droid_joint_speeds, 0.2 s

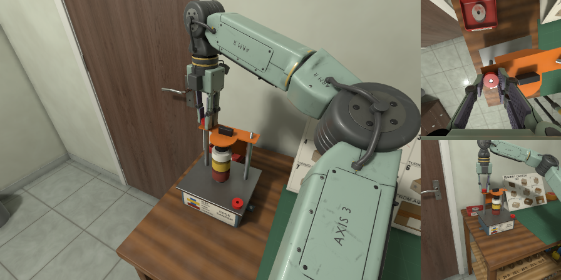R joints 19 119 -79 78 -63 105 86, 701 230 261, 0 0 -100, -35 -94 0, 27. Torso joints 619. Base. Head 22 35. Camera 237 32 545, 76 30 -58, 37 -93 0

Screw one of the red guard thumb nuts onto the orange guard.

[0.01, 0.05, -0.06, 0.00, 0.06, -0.05, 2.21, 0.80, 0.000, 0.000, 0.000, 0.00, 0.00, 0.00]
